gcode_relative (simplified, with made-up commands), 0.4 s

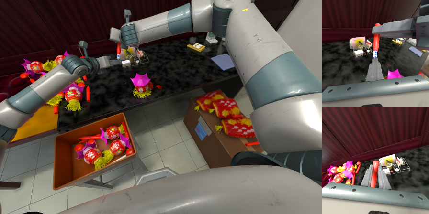R 856 42 263, 84 27 -48, 4 -90 -44, 20. L 784 73 184, 68 -56 -47, -42 -82 39, 0. Camera 127 -16 613, 55 -14 -82, -24 -97 0

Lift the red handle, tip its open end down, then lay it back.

T1 G91 G1 X5.5 Y-2.4 Z-8.3 A2.2 B5.7 C0.6 S13.8
